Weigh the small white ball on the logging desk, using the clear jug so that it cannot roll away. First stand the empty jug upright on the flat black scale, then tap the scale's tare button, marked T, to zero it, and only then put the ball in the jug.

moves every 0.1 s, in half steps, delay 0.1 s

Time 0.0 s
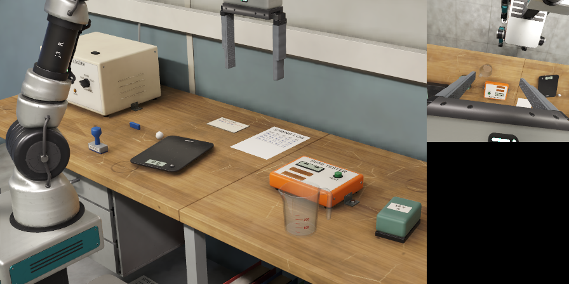C523 R520615622500600500429500570128e436554598

hold
R506512500500504500500
R516532500500512500500
R532564498500522500500
R547592496500530500500
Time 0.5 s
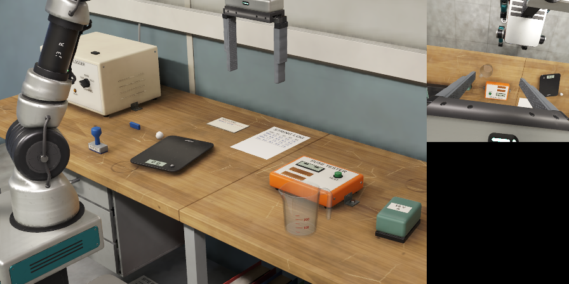C523 R522620622500600500433500574128e438555599

R557612496500536500500
R562620498500540500500
R562622498500540500500
R559624497499542498500
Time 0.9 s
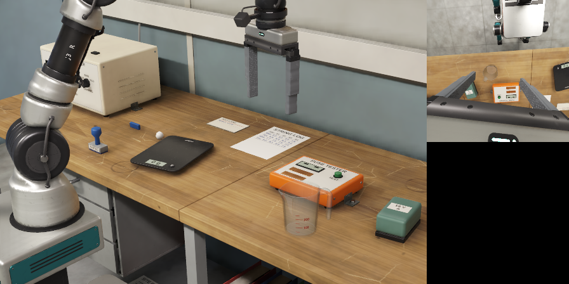C523 R532639622499600500451500587128e447559602

R557624497499542498500
R553626498499542498500
R549628498499540498500
R545630497501540498500
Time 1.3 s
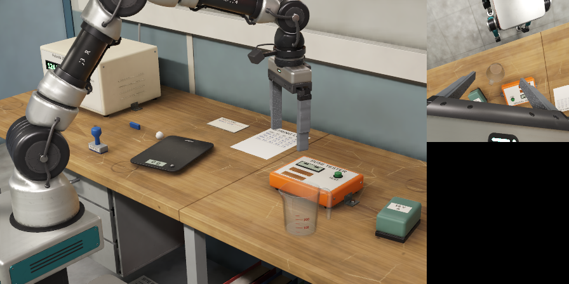C523 R542663621500600499476500597128e458567606

R532616498502532499500
R520596499500522500500
R510562499500512500500
R504532501499506498500
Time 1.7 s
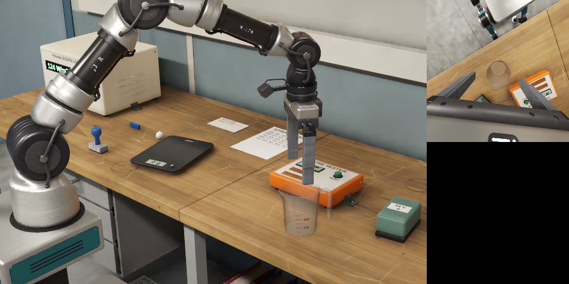C523 R546677621499600500488500599128e465574609

hold
hold
hold
R500522500
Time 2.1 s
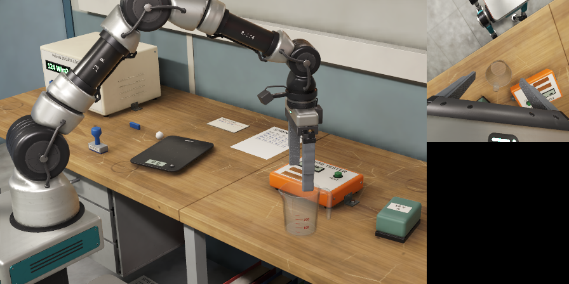C523 R546679621500600500489500599128e466574609

R501546502
R501574502
R501586504
R501578502
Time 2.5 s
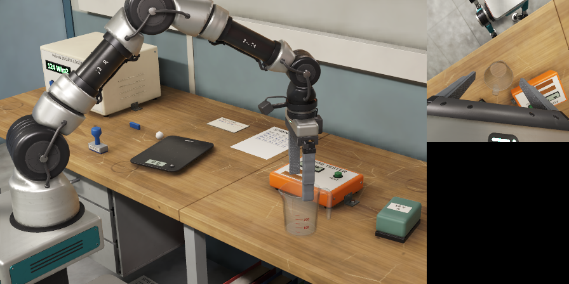C523 R546688621500600500489500599128e469577611

R501562502
R501538502
hold
hold
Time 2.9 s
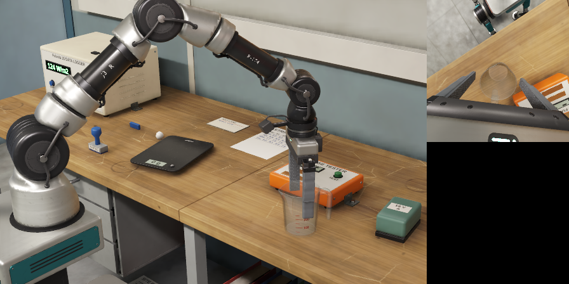C523 R546697621500600500489500599128e471580611

R500500500500500500460
R500500500500500500460
R500500500500500500466
hold
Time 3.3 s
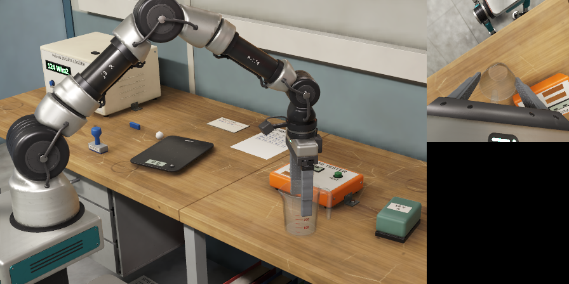C523 R546697621500600500489500599089e471580611

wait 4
R500476500500500500495
R497450503
R488416518500502500500
R475400538500506500500
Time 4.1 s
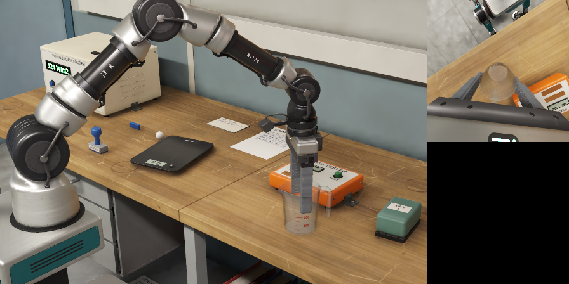C523 R546692622500600500489500599090e469578611

R454412568500514500500
R439438590500518500500
R426468606500522500500
R422486613500522500500
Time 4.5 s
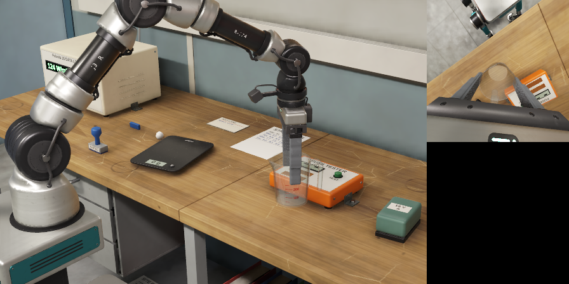C523 R537678635500600500498500600090e459571615

R421494616500522500500
R419498616501522502500
R421500618501522502500
R421500616501522502500
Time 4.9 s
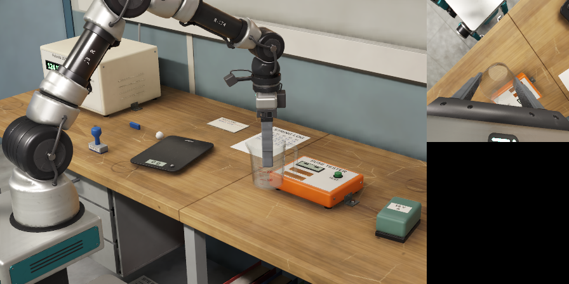C523 R526678652500600500510500600090e451569623

R421500618502522499500
R419498616502522499500
R419498616502522499500
R421498616500522500500
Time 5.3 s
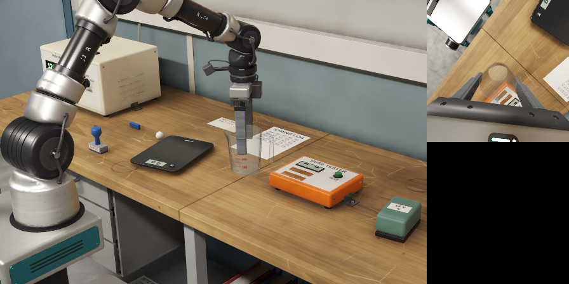C523 R513678672500600500523500597090e445569630

R421500618500522500500
R421500618500522500500
R419500618502522501500
R421498616502522501500
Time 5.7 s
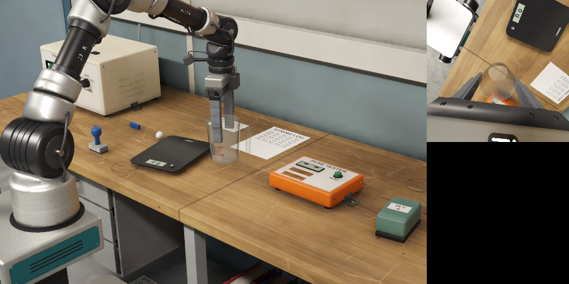C523 R500678692500600500535500594090e439572639

R421500616502522499500
R421500618500522500500
R419500618500522500500
R421502616500522500500
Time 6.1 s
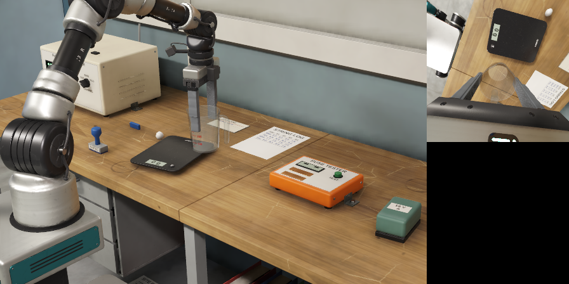C523 R485678714500600500549500587090e434579649

R422512613502518499500
R426524606502514499500
R443540583
R462546553
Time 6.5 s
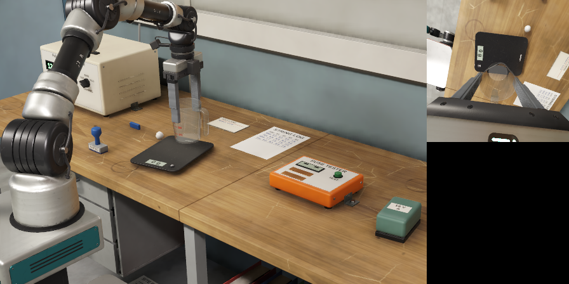C523 R474680730500600500556500583090e430589658

R482536527
hold
hold
hold
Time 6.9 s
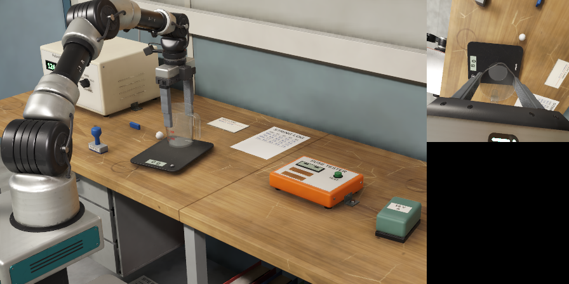C523 R471686735500600500557500582090e429592661

hold
R500514500
R500530500
R499538498
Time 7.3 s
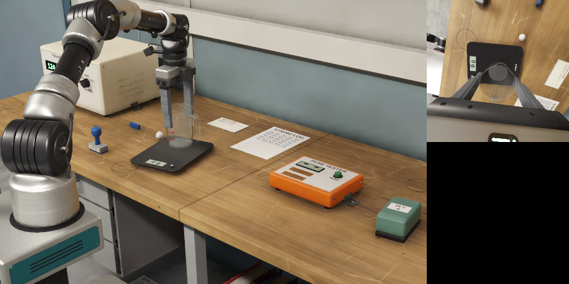C523 R471689736500600500557500582090e430593661

R500532500
R499520498
hold
hold
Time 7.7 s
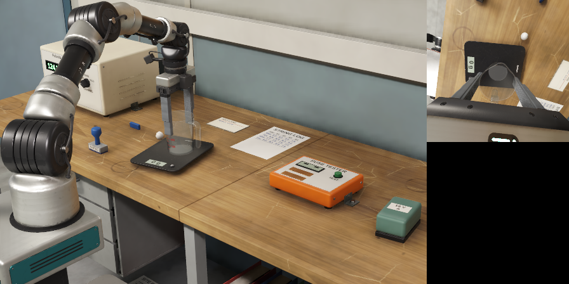C523 R471692735500600500557500582090e430594662

hold
hold
R500502500498500501522
hold
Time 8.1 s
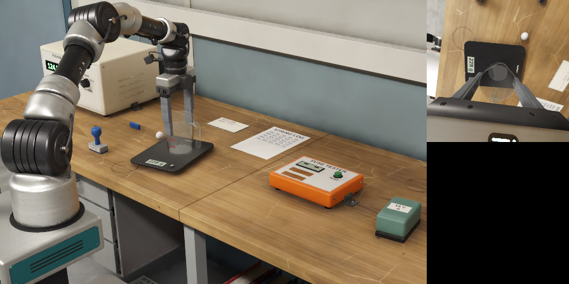C523 R470692735500600500557500582094e430595662

hold
hold
R502496499
R502482499
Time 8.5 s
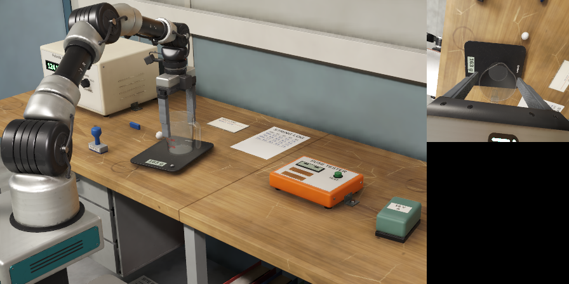C523 R471692735500600500557500582112e430595662

R500462500
R500436500
R500420500
R500422500
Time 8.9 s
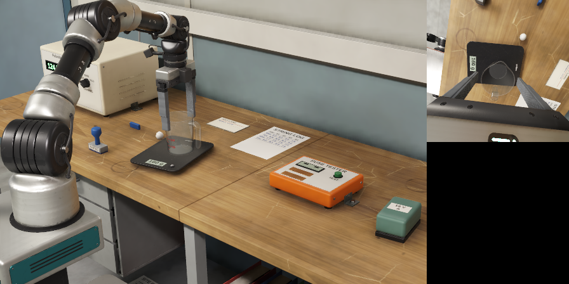C523 R471684735500600500557500582112e430592660

R500436500
R500462500
hold
hold
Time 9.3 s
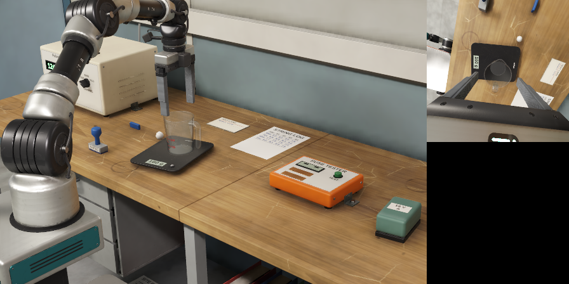C523 R471676735500600500557500582112e430590659

hold
hold
R494500479500500500460
R490498455500500500460
R484496422502500499460
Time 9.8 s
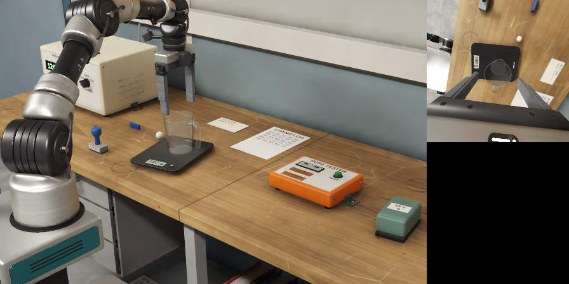C523 R470676734500600500557500582091e428587657

R479500396500500500460
R476516384500500500460
R477538390500500500460
R485574419498500501478
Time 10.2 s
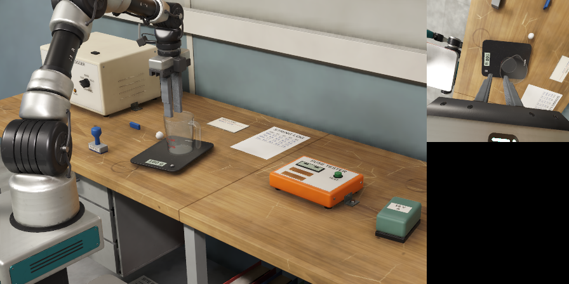C523 R467676718500600501557499582013e423573646

R489604451498500501500
R494622477
R497626490
R499608496
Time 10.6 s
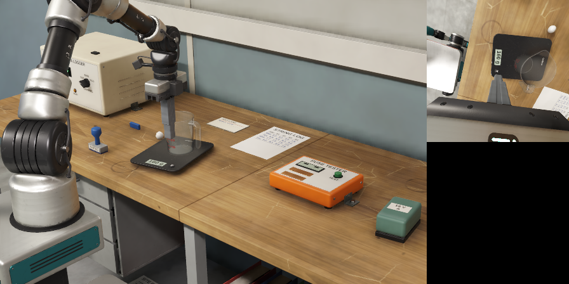C523 R465693709500600500557500582000e424575649

R500588500
R502564499
R502546499
R500528500
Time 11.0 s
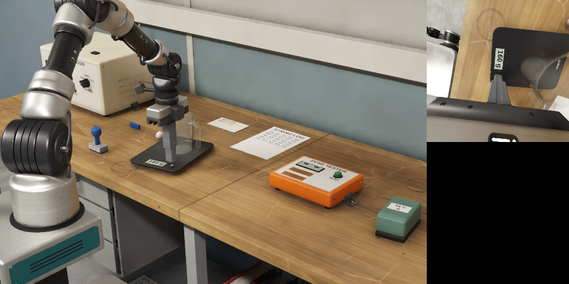C523 R465709709500600500557500582000e427581653

hold
hold
hold
R496484501
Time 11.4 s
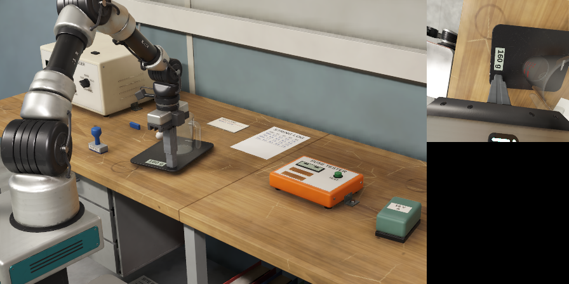C523 R465709709500600500557500582000e427582654

R491464506500502500500
R467442523503508503500
R443436544506516507500
R420452564509524510500
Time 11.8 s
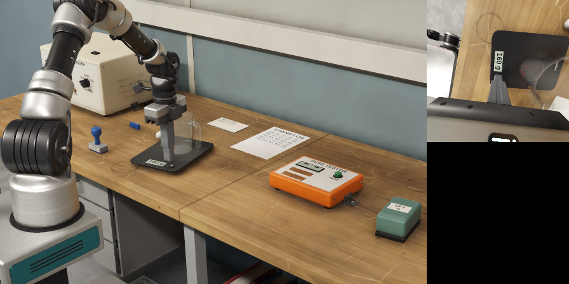C523 R461702712499600501560500580000e424579652

R407472578509528512500
R409488594510530514500
R422496605512530513500
R448498619514530513500
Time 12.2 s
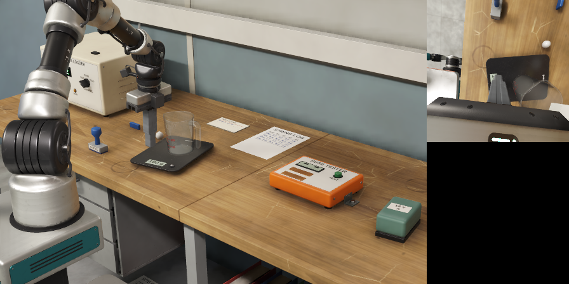C523 R445698729492599509574500567000e419581655

R475500626514530513500
R507500630515530511500
R530500631515530511540
R544500627517530510540
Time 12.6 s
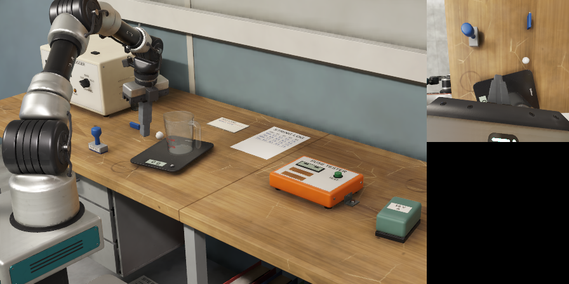C523 R446698751488598518584500554016e421592663

R548504622517528508540
R540512599512522505525
R529516573509514504500
R517514543
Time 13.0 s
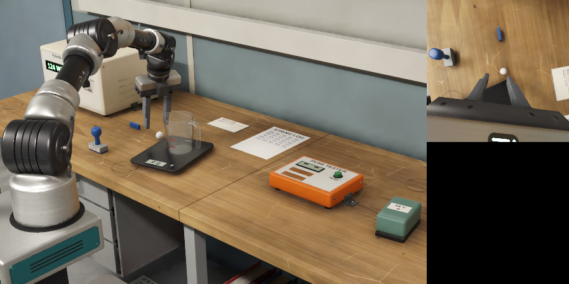C523 R452700765487596525590501544052e428609669

hold
R502502508502500499500
hold
hold
hold
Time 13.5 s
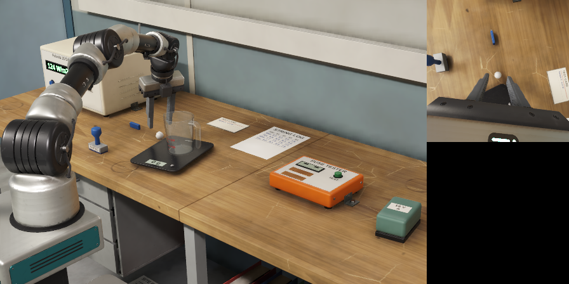C523 R453701768487596527590500543052e429613670

R499514504
R496528509
R495546512
R493552514
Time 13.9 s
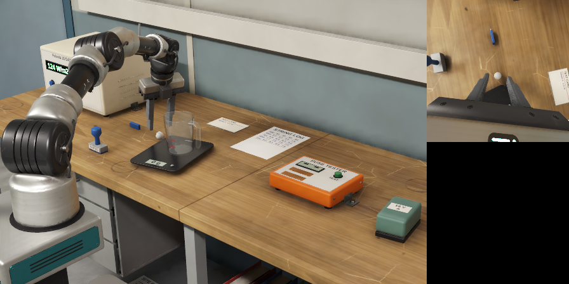C523 R453704769487596526590500543052e429616671

R493550514
R495542512
R498526507
hold
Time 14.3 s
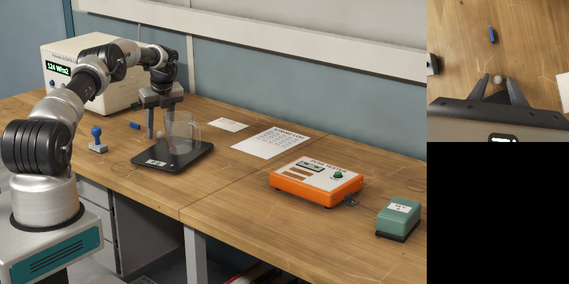C523 R452712771487596526590500543052e430623672

hold
R501500502500500500469
hold
R500500500
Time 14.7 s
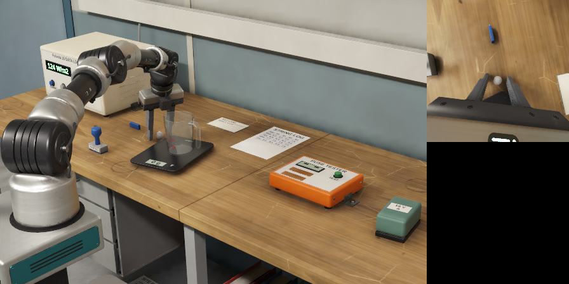C523 R452712771487596526590500543052e430624673

hold
hold
hold
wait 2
R503476495500500500504
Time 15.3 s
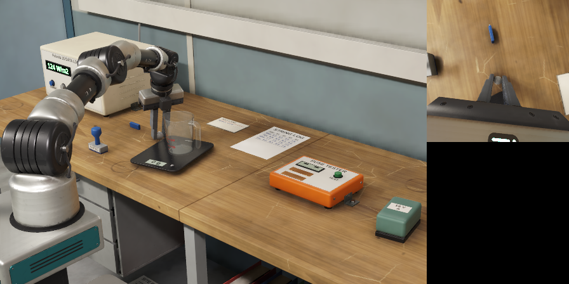C523 R452712771487596526590500543024e430624673

R507448486
R512410476
R516386467498500499500
R521372455490500494500
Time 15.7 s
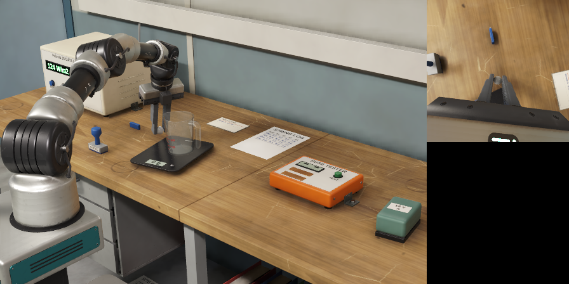C523 R453703769487595527590500543024e429613670

R527370443481500490500
R537382426474500488500
R548402407472500487500
R560430389472500487500
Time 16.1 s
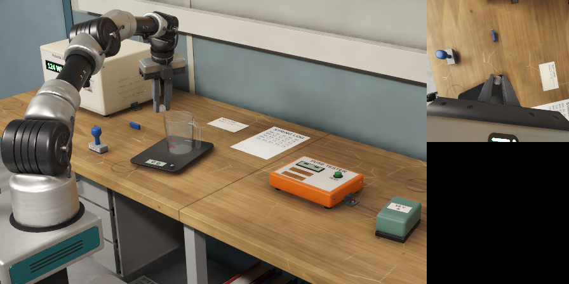C523 R458682759492598518590499543024e428602666

R566456379472500489500
R560482391477500490500
R547496411481500492500e491464482
R527502445e489480490
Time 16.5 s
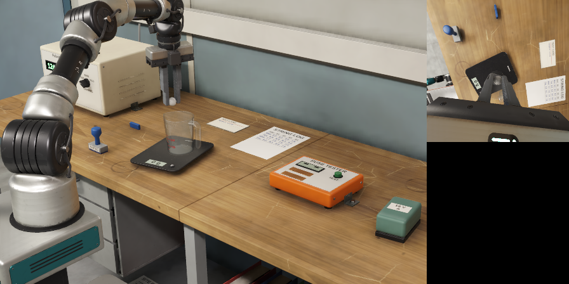C523 R468675741499600504590500543024e427592661

R512502474
hold
hold
hold
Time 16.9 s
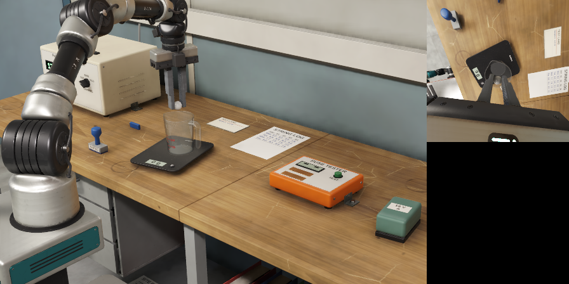C523 R470675736500600500590500543024e426591661

R502520499
R502544499
R500574500
R500592500
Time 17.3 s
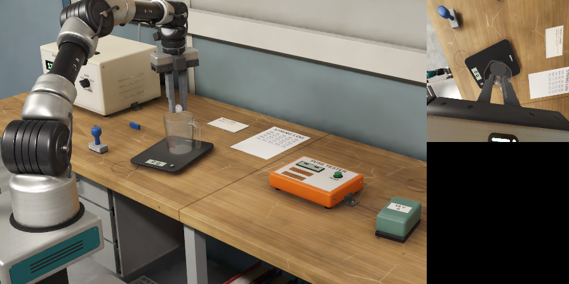C523 R470681736500600500590500543024e426592662

R500602500
R500604500
R500596500
R500582500
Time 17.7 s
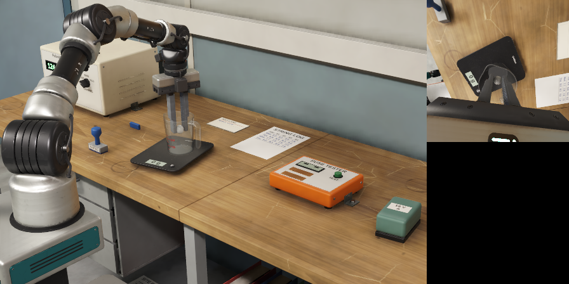C523 R470698736500600500590500543024e427598665

R500560500
R500542500
R500524500
hold
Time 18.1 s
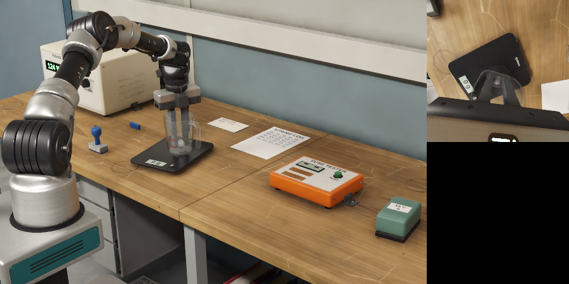C523 R470706736500600500590500543024e427602666

hold
hold
R500500500500500500510
R500500500500500500505
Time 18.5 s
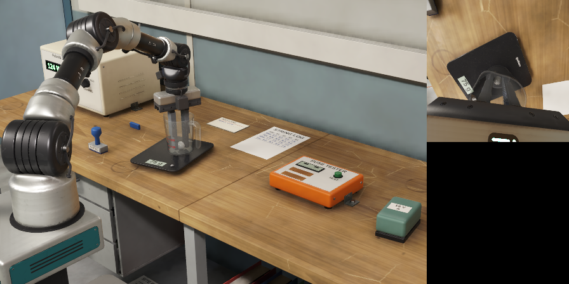C523 R470707736500600500590500543024e427602666

hold
hold
R500496500
R500478500
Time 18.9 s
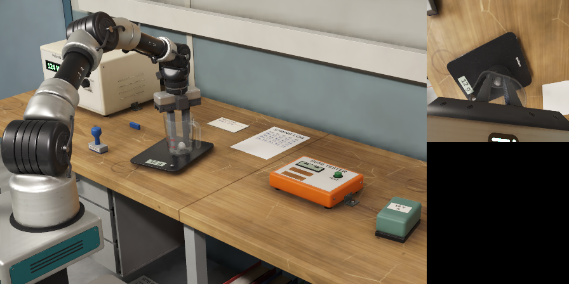C523 R470707735500600500590500543029e427602666

R500452500
R500416500
R500388500
R500370500
